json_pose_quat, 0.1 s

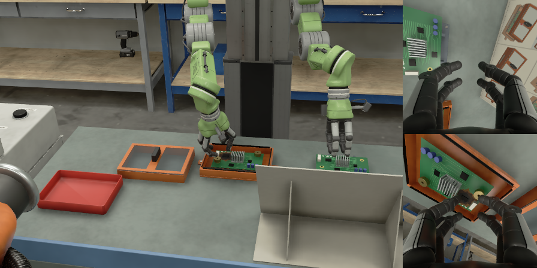R 483 -58 73, -32 8 -94, 50 -83 -24, 29, tips 19 -23 147, 18 23 146, -18 22 147, -18 -22 147. L 555 308 136, 35 8 -93, 92 16 36, 28, tips 18 22 147, 18 -22 147, -18 -22 147, -18 22 147. Base. Camera 1821 212 917, -84 -20 -50, -21 98 -5
{"right": {"position": [0.483, -0.058, 0.073], "rotation": [0.086, -0.946, -0.277, 0.142], "gripper": 0.029, "thumb": [0.019, -0.023, 0.147], "index": [0.018, 0.023, 0.146], "middle": [-0.018, 0.022, 0.147], "ring": [-0.018, -0.022, 0.147]}, "left": {"position": [0.555, 0.308, 0.136], "rotation": [0.110, 0.634, 0.752, 0.144], "gripper": 0.028, "thumb": [0.018, 0.022, 0.147], "index": [0.018, -0.022, 0.147], "middle": [-0.018, -0.022, 0.147], "ring": [-0.018, 0.022, 0.147]}, "base": [0.000, 0.000, 0.000]}

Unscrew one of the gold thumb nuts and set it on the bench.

{"right": {"position": [0.482, -0.059, 0.070], "rotation": [0.043, -0.983, -0.069, 0.164], "gripper": 0.030, "middle": [-0.018, 0.023, 0.147], "ring": [-0.018, -0.023, 0.147]}, "left": {"position": [0.556, 0.308, 0.136], "index": [0.018, -0.021, 0.147], "ring": [-0.018, 0.023, 0.147]}}
